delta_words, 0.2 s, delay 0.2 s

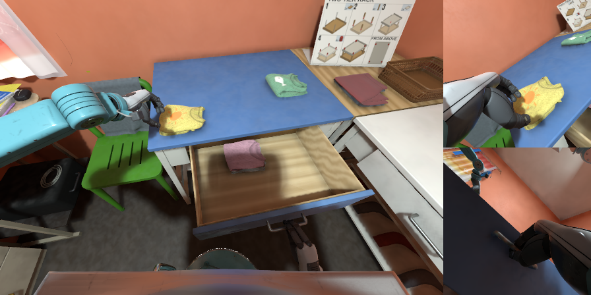R 210 557 93, -19 34 92, -7 -94 33, 0, tips 16 43 123, 21 50 124, 6 46 123. L -206 371 383, 27 94 19, 0 20 -98, 42, tips 15 -18 124, 21 -75 125, 4 -76 125. Base. Head 0 55. Camera 1253, 0 82 57, 100 0 0

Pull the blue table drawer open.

R right 2 up 2 near 5t503529485i498481490m499493495 L right 0 open 1t500499500i500500500m500500500 E500500
